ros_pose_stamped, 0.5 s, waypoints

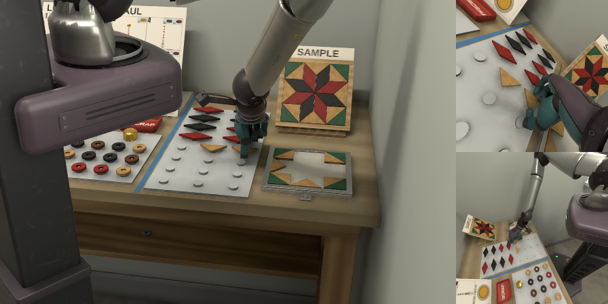R 458 120 7, 0 0 -100, 68 74 0, 21, tips 16 21 107, 17 72 108, 6 43 75, -10 40 66, -21 39 59. Base. Camera -315 -735 608, 57 68 -46, 76 -65 0
pose: {position: {x: 0.4582, y: 0.1197, z: 0.0066}, orientation: {x: 0.363, y: 0.932, z: -0.001, w: 0.002}}
gripper: {position: 0.0213}
thumb: {thumb_x: 0.0161, thumb_y: 0.0215, thumb_z: 0.1066}
index: {index_x: 0.0165, index_y: 0.0723, index_z: 0.1079}
middle: {middle_x: 0.0062, middle_y: 0.0432, middle_z: 0.0745}
ring: {ring_x: -0.0102, ring_y: 0.0400, ring_z: 0.0656}
little: {little_x: -0.0214, little_y: 0.0393, little_z: 0.0592}
base: {forward: 0.0000, left: 0.0000, turn_left: 0.000}

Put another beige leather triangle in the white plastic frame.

pose: {position: {x: 0.4583, y: 0.1196, z: 0.0046}, orientation: {x: 0.363, y: 0.932, z: -0.001, w: 0.002}}
gripper: {position: 0.0155}
thumb: {thumb_x: 0.0168, thumb_y: 0.0236, thumb_z: 0.1067}
index: {index_x: 0.0175, index_y: 0.0674, index_z: 0.1079}
middle: {middle_x: 0.0063, middle_y: 0.0433, middle_z: 0.0742}
ring: {ring_x: -0.0103, ring_y: 0.0399, ring_z: 0.0656}
little: {little_x: -0.0210, little_y: 0.0393, little_z: 0.0593}
base: {forward: -0.0001, left: 0.0000, turn_left: 0.000}
